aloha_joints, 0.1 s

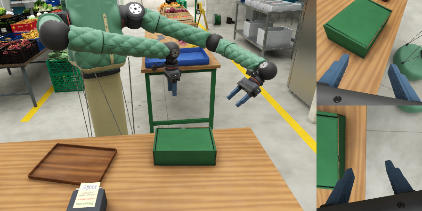R joints 96 2 -106 99 -87 73 11, 605 264 243, 0 0 -100, -100 9 0, 55. L joints 45 60 -44 76 121 -88 -89, 786 510 211, -8 -79 -61, -100 10 0, 70. Torso joints 802. Base. Camera 1638 -184 778, -83 29 -48, 36 93 -6
[0.787, 1.051, -0.775, 1.329, 2.111, -1.536, -1.561, 0.63, 1.670, 0.029, -1.848, 1.730, -1.526, 1.280, 0.200, 0.50, 0.802, 0.000, 0.000, 0.000]

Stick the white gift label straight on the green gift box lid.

[0.789, 1.047, -0.776, 1.320, 2.110, -1.540, -1.565, 0.63, 1.668, 0.027, -1.849, 1.723, -1.524, 1.281, 0.195, 0.50, 0.802, -0.022, -0.007, -0.013]
